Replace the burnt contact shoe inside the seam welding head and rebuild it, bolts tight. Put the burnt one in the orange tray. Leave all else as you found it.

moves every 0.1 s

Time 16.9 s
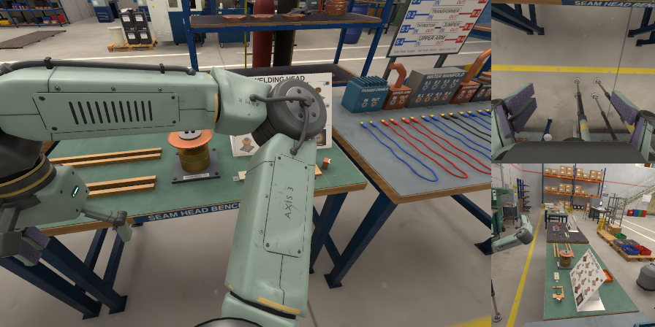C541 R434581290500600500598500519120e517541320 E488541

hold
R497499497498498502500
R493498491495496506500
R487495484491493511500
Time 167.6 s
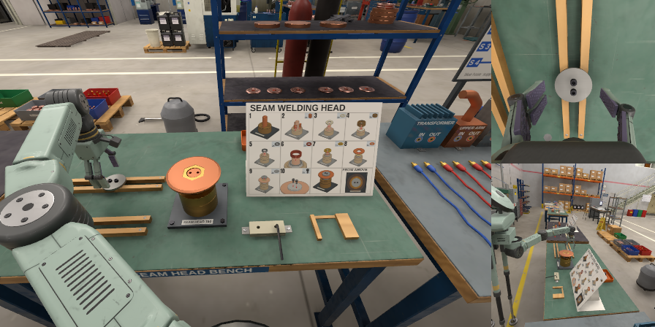C540 R388618374500600500497500600092e425568292 E496540

hold
hold
R500508500
R501514501
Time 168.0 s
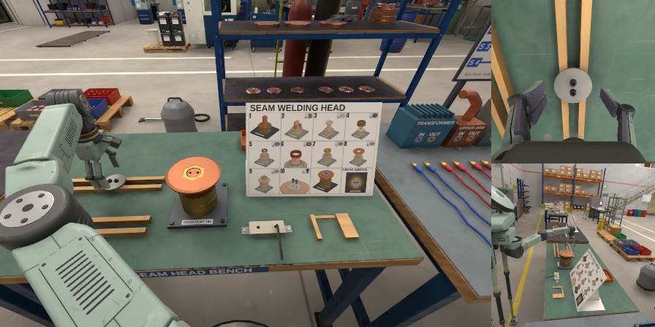C540 R388619374500600500498500600092e425569292 E496540

R501516501
R500513501
R500508500
hold
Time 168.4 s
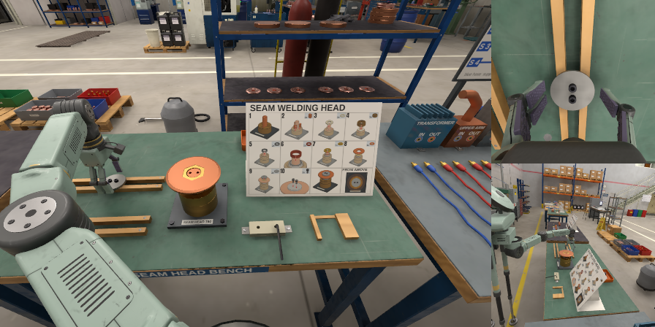C540 R388625374500600500498500600092e424571292 E496540

hold
R500500500500500500460
R500500500500500500460
R500500500500500500460
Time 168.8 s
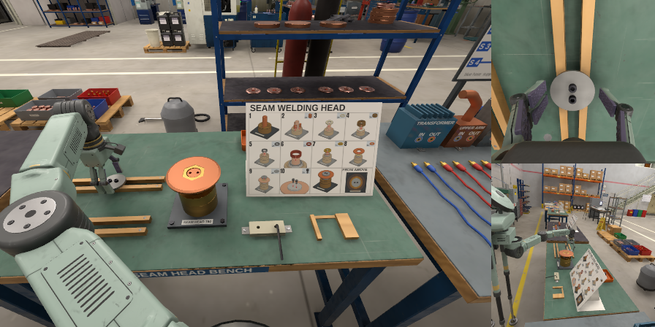C540 R388625374500600500498500600086e424571292 E496540

R500500500500500500460
R500500500500500500460
R500500500500500500490
R500500500500500500490
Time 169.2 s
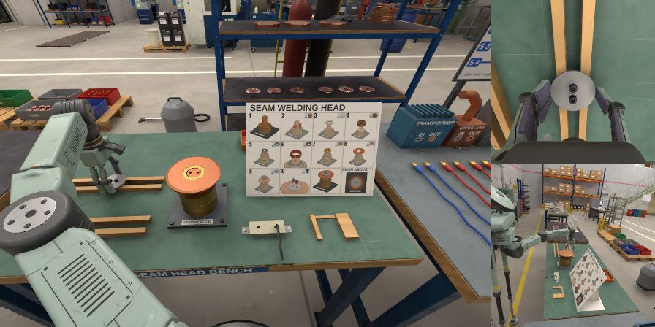C540 R388625374500600500498500600075e424571292 E496540

R500500500500500500490
hold
hold
R500485500
R500470500
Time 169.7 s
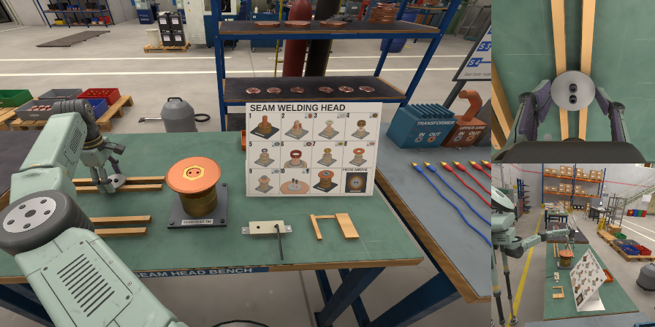C540 R388623374500600500497500600075e425571292 E496540

R504457499
R510455497
R521456492
R532460488
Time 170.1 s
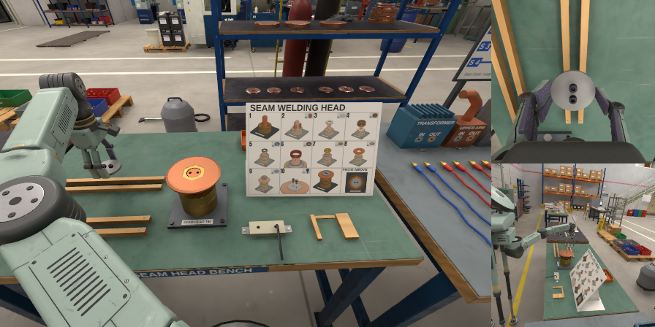C540 R393606373500600500497500600075e425562290 E496540

R542463484
R546467483
R549470482
R550473482
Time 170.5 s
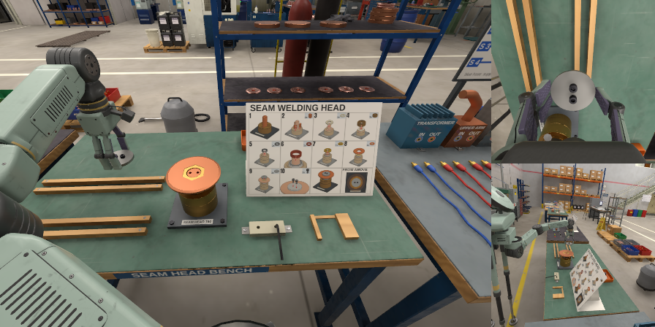C540 R412591366499600501497499600075e421554278 E496540

R548480483
R546487485
R544493487
R543497487
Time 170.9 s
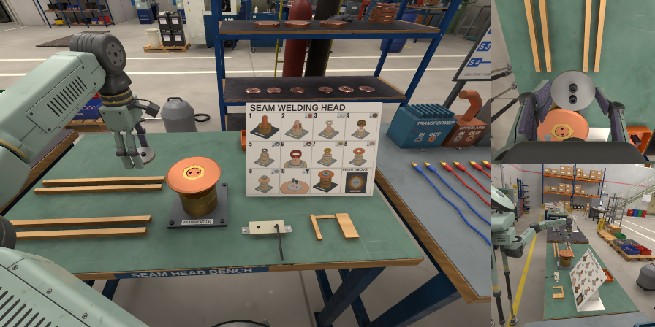C540 R431585359499600500497500600075e420550273 E496540

R542503488
R542506489
R536506490
R529505492
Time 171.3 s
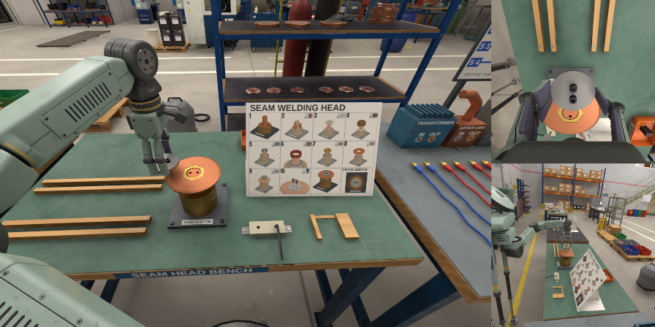C540 R448587354499600500498500600075e419550271 E496540

R516502496
R506501499
hold
R500499500
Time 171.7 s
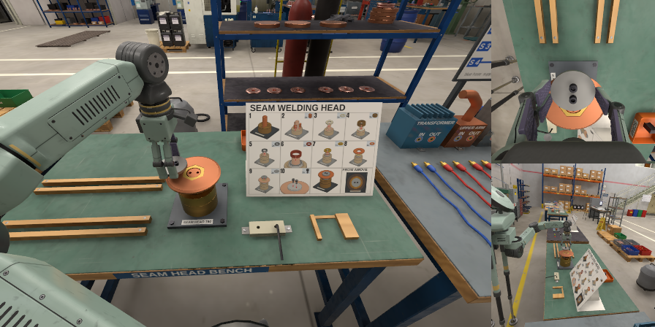C540 R453588352500600500497500600075e419550272 E496540

hold
hold
hold
R511500500500498500500
R523501501500496500500
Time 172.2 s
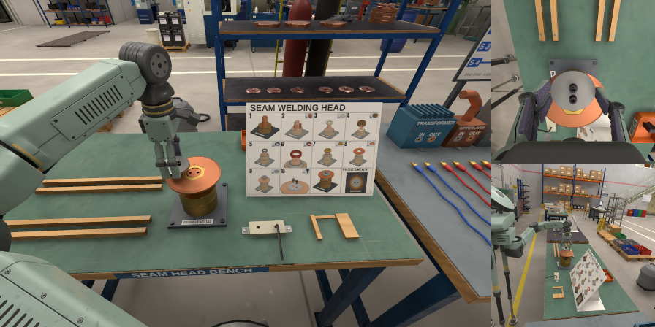C540 R456588353500600500495500600075e420550272 E496540

R528503501
R525504501
R517504501
R510504501
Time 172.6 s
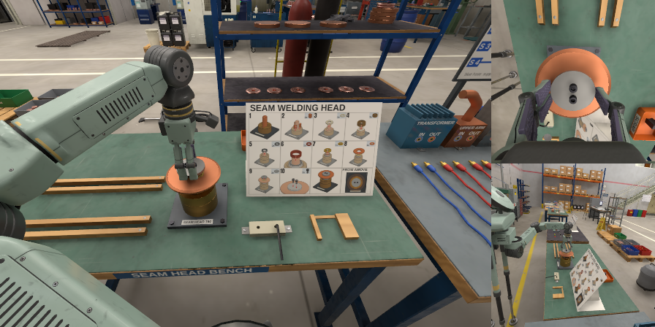C540 R465590353500600500494500600075e421549276 E496540

R505504500
R501503500
R500503500
R500504499
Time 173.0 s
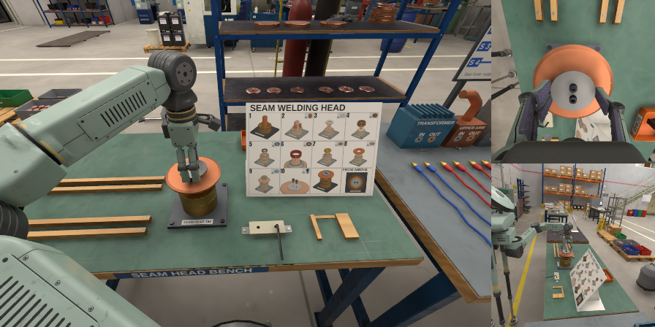C540 R466592353500600500494500600075e421550276 E496540

R500504499
R500504500500500500517
hold
hold
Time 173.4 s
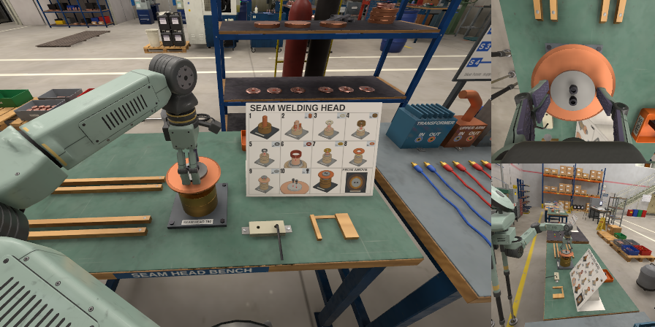C540 R466594353500600500494500600085e421550276 E496540

hold
hold
hold
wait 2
R501485499500499500500
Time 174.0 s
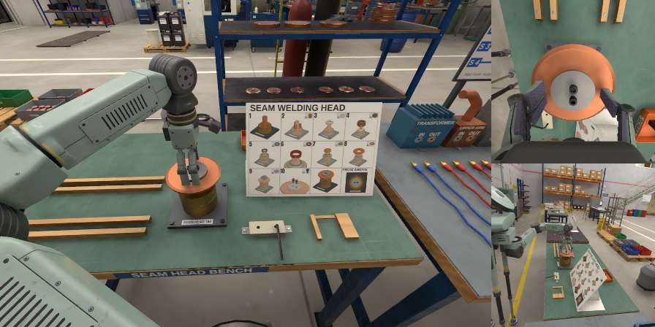C540 R466593353500600500494500600092e421550276 E496540

R505471497500496500500
R519473488501486499500
R535486478502474498460
R547499471502466498460e503486492
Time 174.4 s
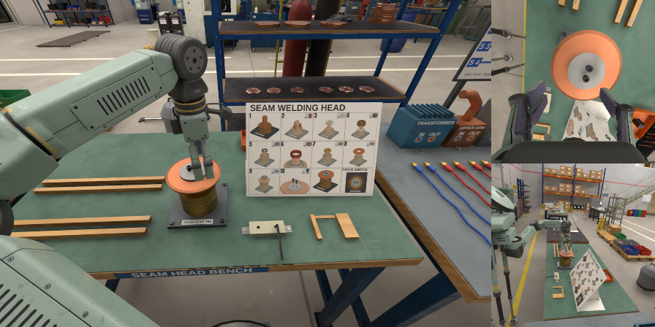C540 R476584347501600502468498595088e423543274 E496540

R553506468502462498460e502493498
R555511466501460498460e502500506
R553514466501460497460e503506513
R552519467502462497460e504510519
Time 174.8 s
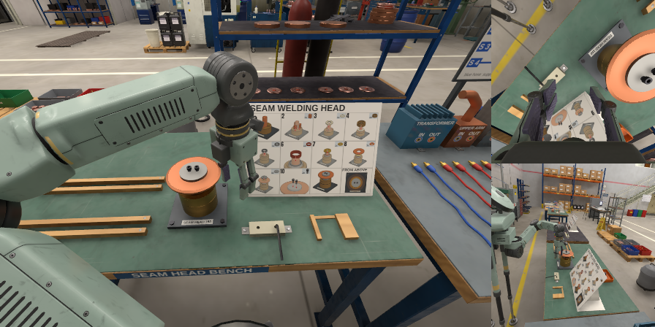C540 R498589332501600506421497561054e424542276 E496540

R550525469502464497461e507512526
R548531471502466497500e511512531
R545536472501468497500e516512535
R535539478501473498500e516513532
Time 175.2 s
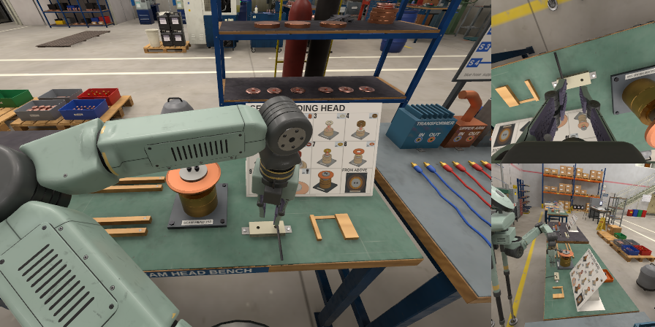C540 R517603320500600509402499518020e429546288 E496540

R527542484501478498500e515509526
R515539493500485498500e510506516
R506532499500490499500e505506510
R501518501
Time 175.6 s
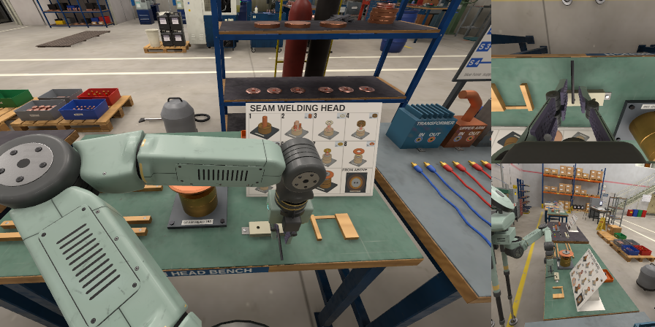C540 R523618317499599510400499497020e434549297 E496540

hold
R500500500
hold
hold
R501511502500499500500
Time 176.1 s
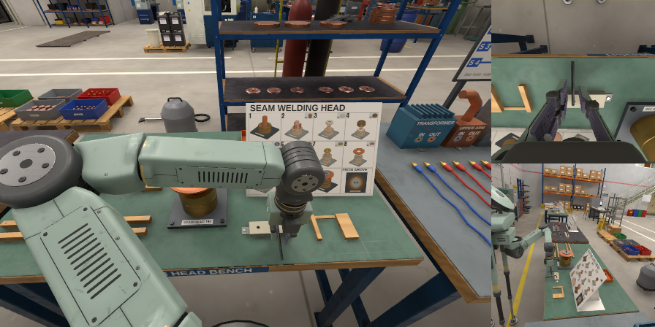C540 R523618317499599510400500497020e434550297 E496540

R501521504500499500480
R501517503
hold
hold
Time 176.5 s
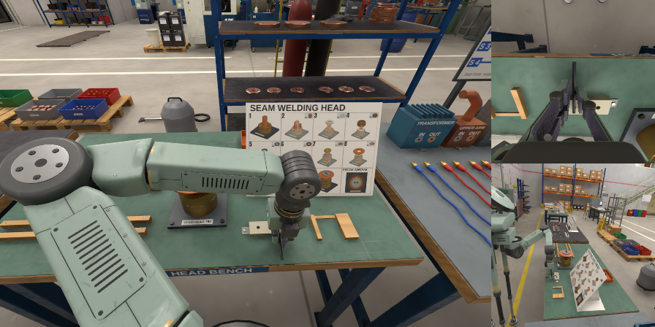C540 R523624318499600510400500496008e435552299 E496540

hold
hold
hold
hold
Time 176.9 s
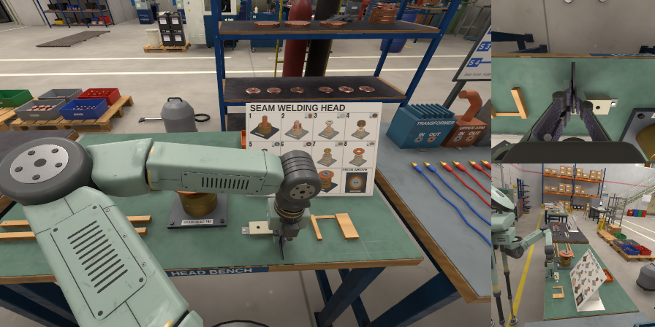C540 R523624318499599510400500496005e435552299 E496540

hold
hold
R500498499
R500495499
R500493498
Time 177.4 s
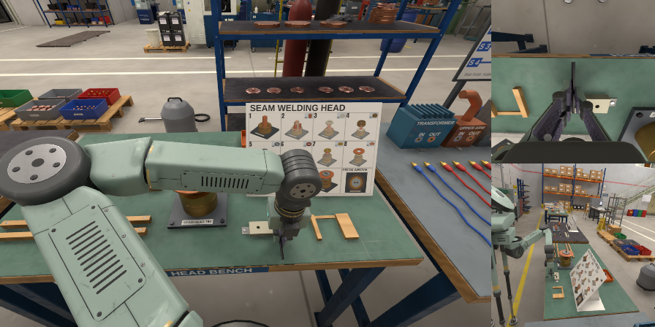C540 R523623318499599510400500496005e435551298 E496540

R500489498
R498474499499498500500
R496456501498497500500e497488490
R492447503497496500500e495500494
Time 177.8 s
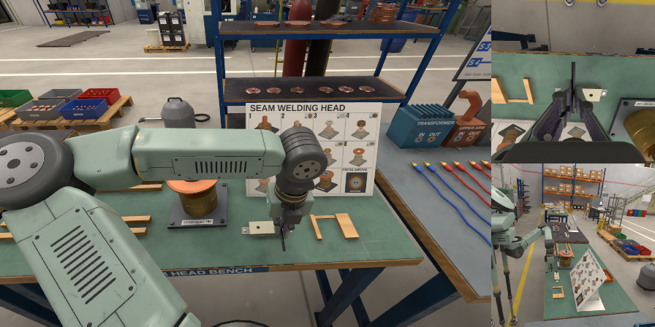C540 R522609318499600509400500494005e434548295 E496540

R488449505496495499500e494504495
R482454509496494499500e492499490
R475460511496493500500e492491483
R468466515495492500500e490489478
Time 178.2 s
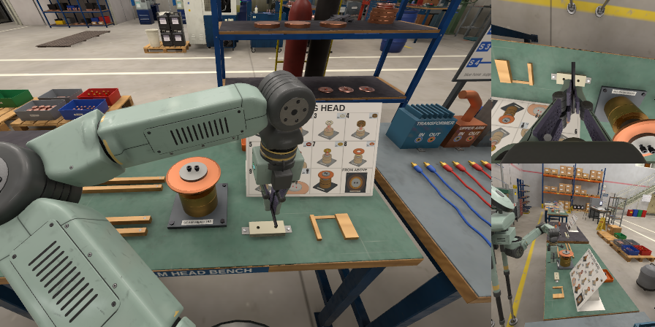C540 R514591322500600503401501484005e430547291 E496540

R461472519494492499500e488493477
R456477523494491499500e488500481
R452481525495491499500
R450482526495491499500
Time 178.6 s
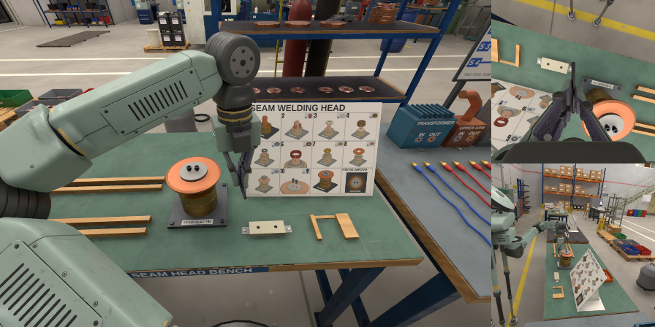C540 R494581332503600495404502472005e425547282 E496540

R451483524495491499500
R455488522495491500500e498493491
R459495519495492500500e499495494
R470506513497494500500e497502495
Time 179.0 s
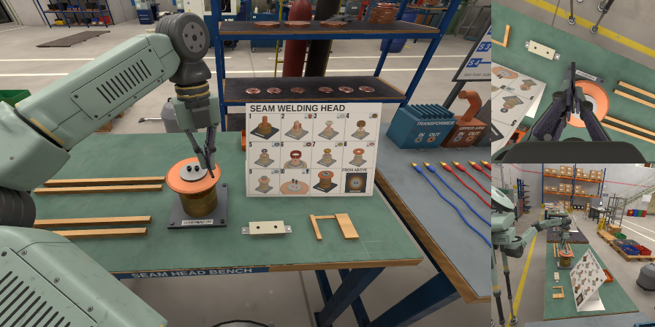C540 R476577341506599487408501460005e424546279 E496540

R481515506498496500500
R492512502
R498504500
hold
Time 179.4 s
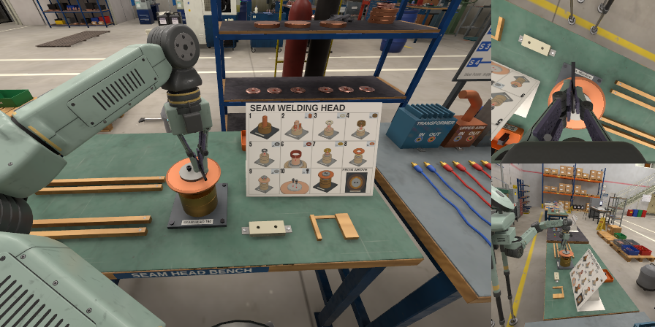C540 R473581341506599487409500458005e422548278 E496540

hold
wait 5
R498502504501501498500e498501498
R496505508503501496500e497501495
R496505508502500496500e499498495
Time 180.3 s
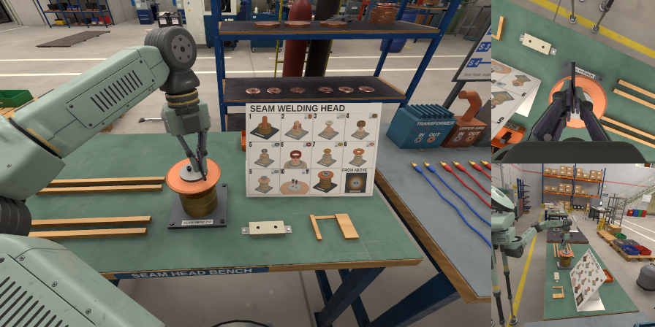C540 R472582343509599488409503459005e422549277 E496540

R498503505e501494496
hold
R499501500
R499502500
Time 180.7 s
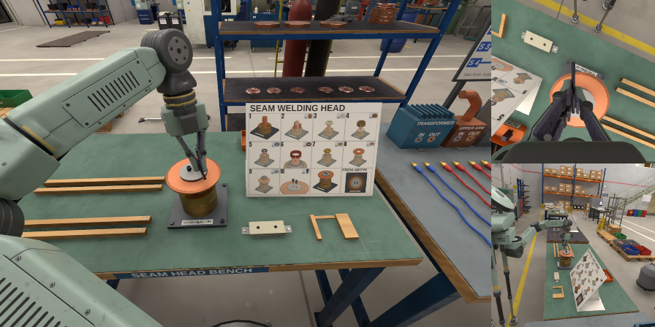C540 R472583344511599489409505459005e422547276 E496540

hold
R500501500
R500502500
R500503500
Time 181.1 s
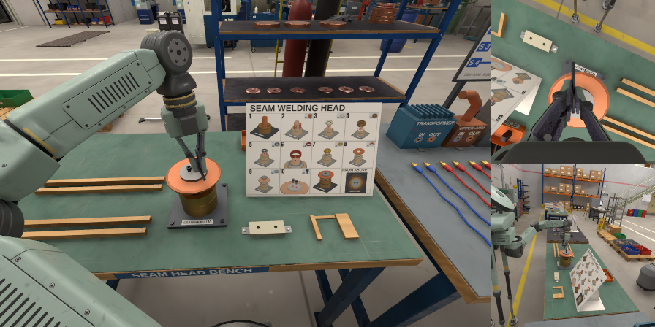C540 R472583344511599489409505459005e422547276 E496540

R500503500
hold
hold
R496501499500514500500
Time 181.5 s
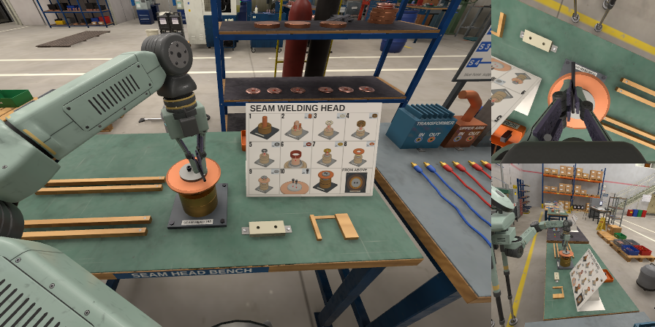C540 R472584344511599489409505459005e422548276 E496540

R491501498500528500500e501500502
R489501498500535500500e502496501
R489501499500534500514e501500503
R493501500500522501500
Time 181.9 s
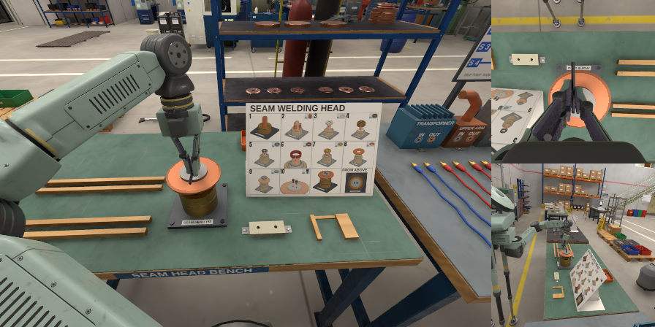C540 R468584344505599486400505502007e422548276 E496540

R497500501500509501500
hold
hold
hold
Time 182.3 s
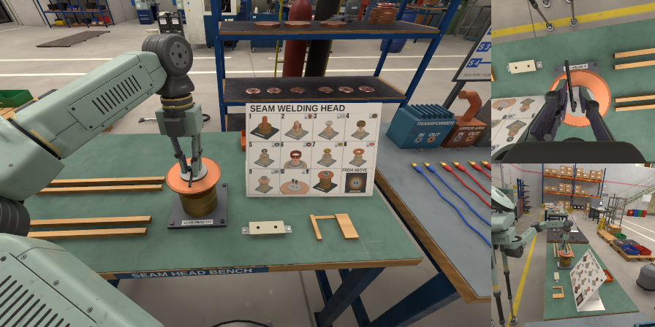C540 R467584344503599485401505510020e422548277 E496540

hold
R500492500502500500500
R502485500505500501500
R515490498508500502500
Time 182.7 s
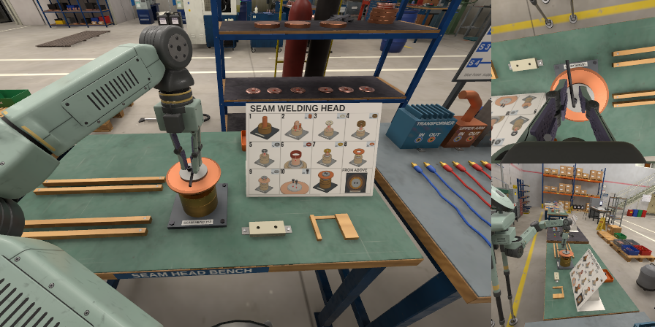C540 R468580344502600490401503510020e422547276 E496540

R528501497509500502500
R528511500507500501500
R515514501505500501500
R492511495
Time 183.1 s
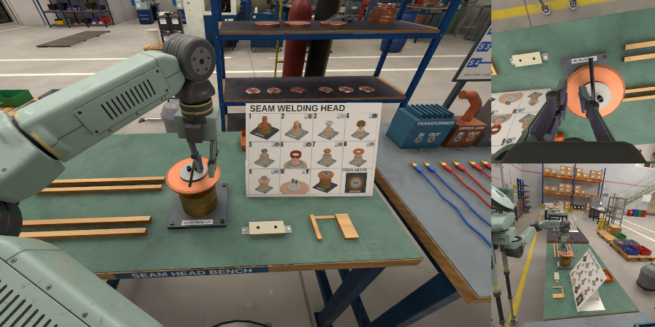C540 R476585343499600500401499510020e422546275 E496540

R472506489501501500500
R457502497
R451500513
R462500534
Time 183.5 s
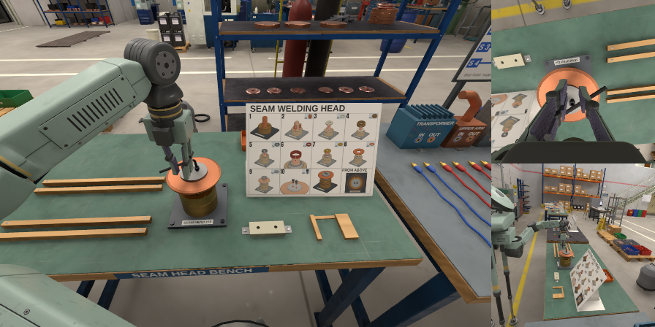C540 R459585345500600500401500511020e418550268 E496540

R478501548500501500500
R505501552
R527500546500501501500
R545500527
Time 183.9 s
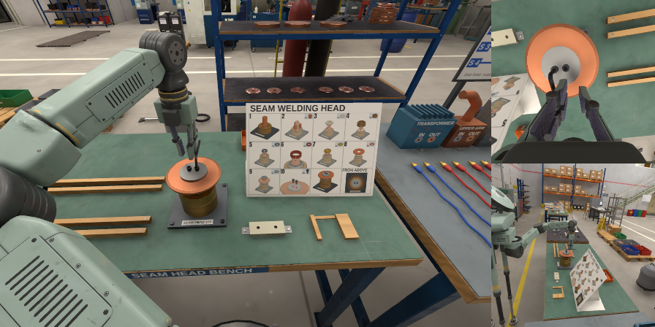C540 R463586364500600499401501512020e425550284 E496540

R555500506501501501500
R550500480
R535499460501501500500
R511499449e481502469
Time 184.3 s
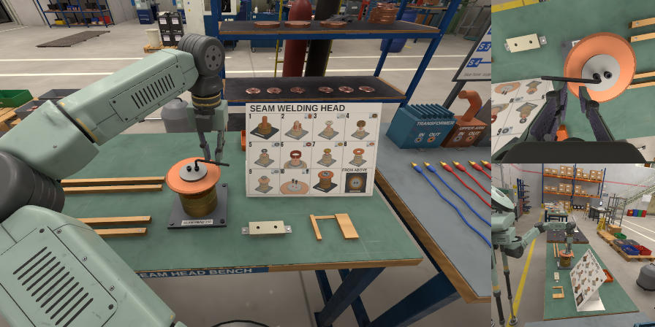C540 R480586354499600501401499514020e428547286 E496540

R488500449500501499500
R465501462499501499500
R450500479e483503459
R448500506499501499500e493495476
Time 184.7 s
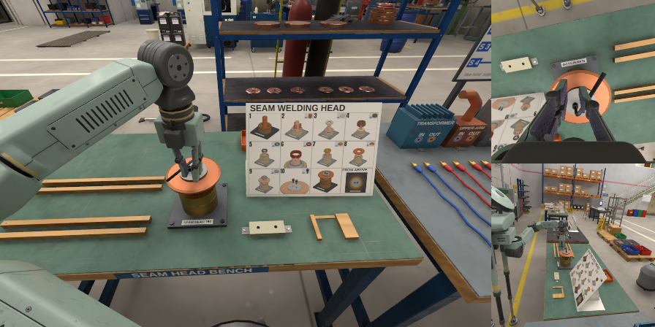C540 R465586341500600501401500515020e419549269 E496540

R457500528499501500500
R476501545
R497501553500501501500
R523500548
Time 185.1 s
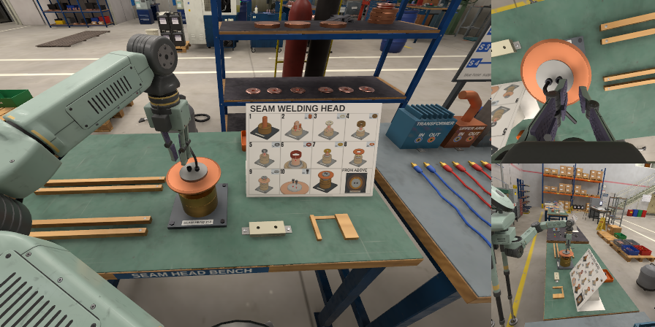C540 R458586360501600499401501516020e422549277 E496540

R542500533501501501500
R551500508501501501500
R552500486
R537500464501501500500
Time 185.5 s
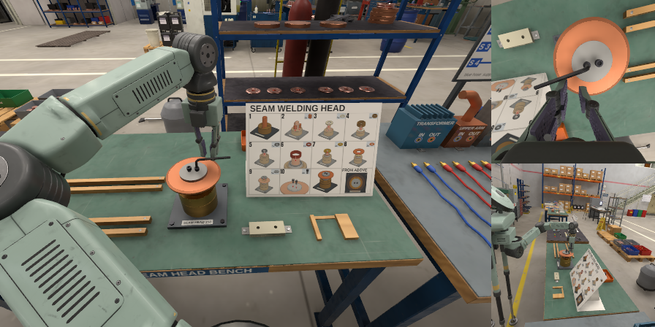C540 R478586361500600500402500518020e429546288 E496540

R518500450
R491499449500501499500
R469499457
R453500478499501499500
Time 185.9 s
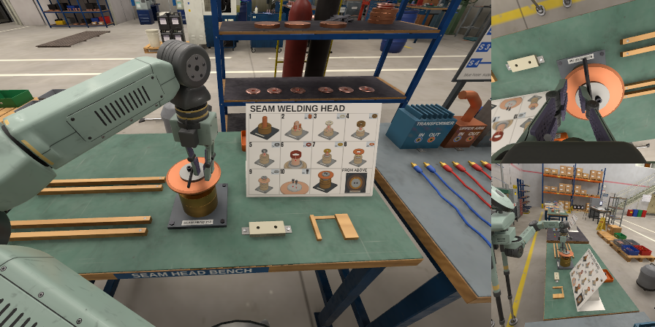C540 R472586342500600501402500519020e421546273 E496540

R447501499
R454501524499501500500
R470501542
R494501552499501501500
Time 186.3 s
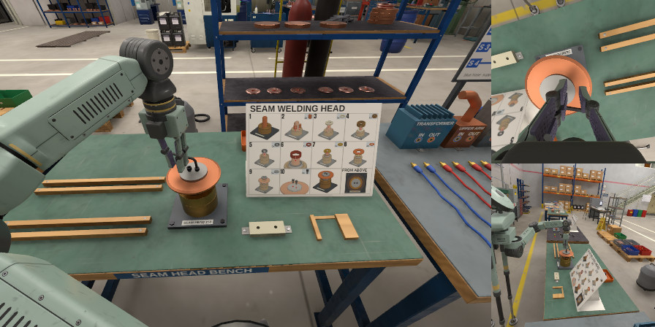C540 R456586353501600500402501520020e419550272 E496540

R517500550500501501500
R539500535
R551500516501501501500
R551500490
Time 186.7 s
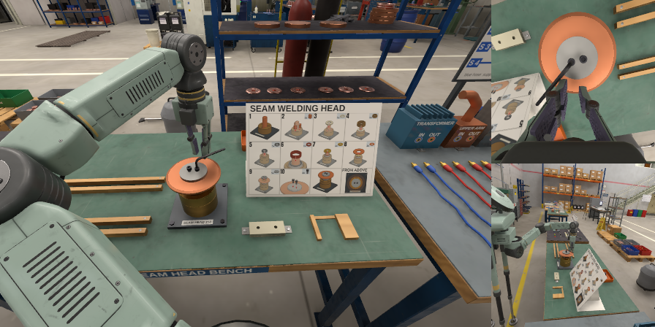C540 R472586365500600499402500522020e428548288 E496540

R541500468501501500500e497498493
R521500452
R497500447
R473499456499501499500
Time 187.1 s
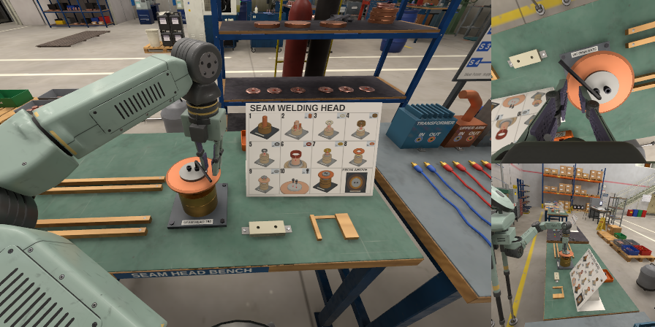C540 R478586346499600501403499523020e424547279 E496540

R456500472
R448500495
R451501518499501500500e497501493
R468501539e509490515
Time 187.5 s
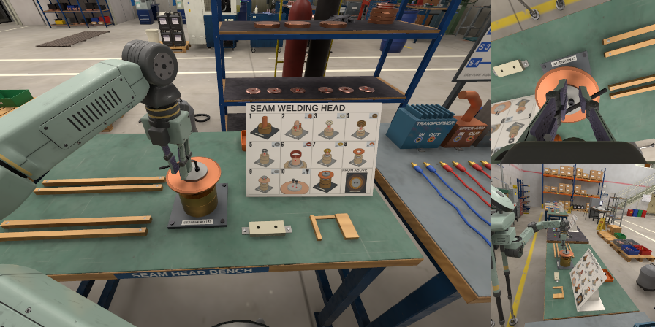C540 R458587347501600500403501524020e418550268 E496540

R487500551500501501500e517490534
R513500550e522494544
R533500542501501501500
R548500519
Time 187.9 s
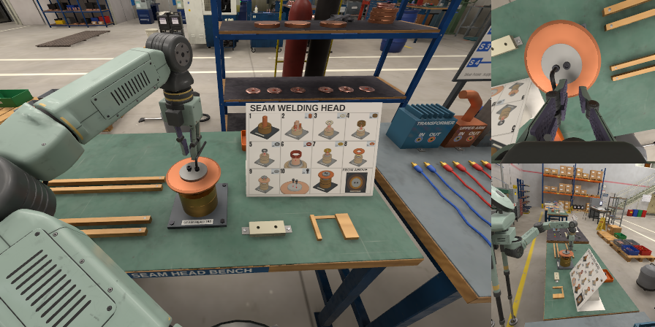C540 R465587365500600499403500525020e427547284 E496540

R553500496501501500500
R543499472
R528499455501501500500
R501500449500501500500
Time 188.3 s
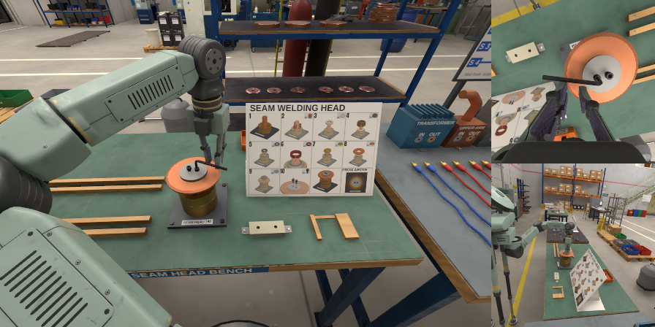C540 R480587352499600501404499527020e427544283 E496540

R480500452
R468500466
R468499482
R480495492
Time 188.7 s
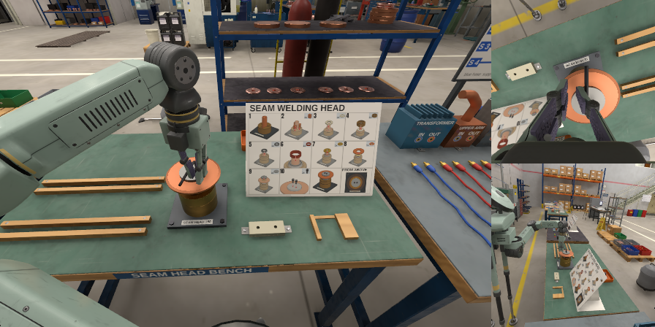C540 R469586340500600501404500527018e419546268 E496540

R493489498499500500500
R494483502502500500500
R491483505504500499500
R490491506505500499500
